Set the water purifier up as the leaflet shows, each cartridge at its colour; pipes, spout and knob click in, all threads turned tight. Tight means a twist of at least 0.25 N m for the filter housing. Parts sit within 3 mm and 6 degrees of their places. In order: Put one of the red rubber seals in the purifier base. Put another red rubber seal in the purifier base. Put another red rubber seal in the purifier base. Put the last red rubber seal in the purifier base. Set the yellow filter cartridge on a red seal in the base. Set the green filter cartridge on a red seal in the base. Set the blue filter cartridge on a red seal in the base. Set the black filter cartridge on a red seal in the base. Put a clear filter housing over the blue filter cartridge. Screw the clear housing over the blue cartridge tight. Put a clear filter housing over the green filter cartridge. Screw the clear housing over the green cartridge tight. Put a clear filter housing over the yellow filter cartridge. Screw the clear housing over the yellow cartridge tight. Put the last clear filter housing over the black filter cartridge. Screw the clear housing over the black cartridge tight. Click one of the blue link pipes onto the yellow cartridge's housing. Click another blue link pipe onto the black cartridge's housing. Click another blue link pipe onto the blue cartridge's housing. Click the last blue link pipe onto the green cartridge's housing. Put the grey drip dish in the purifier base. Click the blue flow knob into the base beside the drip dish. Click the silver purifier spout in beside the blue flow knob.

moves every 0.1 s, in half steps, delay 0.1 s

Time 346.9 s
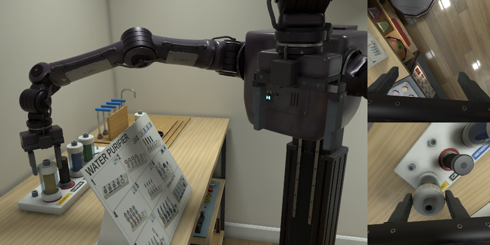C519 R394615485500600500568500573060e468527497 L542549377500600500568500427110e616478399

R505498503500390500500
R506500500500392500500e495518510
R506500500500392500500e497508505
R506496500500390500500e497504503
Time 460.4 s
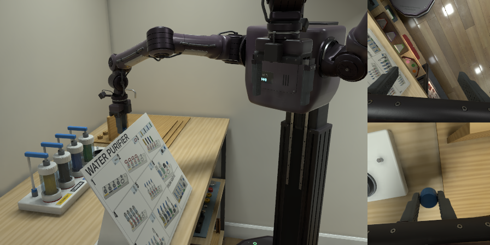C519 R426624595501600500526500597032e480527553 L552549435500600500568500427110e626477456

R419496441501472502500
R432512450500476500500
R450528461498480501500
R473532479499490502500
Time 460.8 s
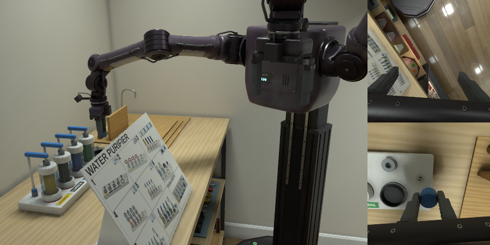C519 R409625583501600500506499600032e476532562 L552549435500600500568500427110e626477456

R491526492
R501512498
R504502501
R504498501500498500500
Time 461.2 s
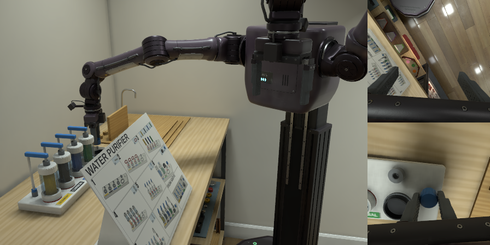C519 R406630581500600500503500600032e475535564 L552549435500600500568500427110e626477456

R504498501
hold
hold
R504500499
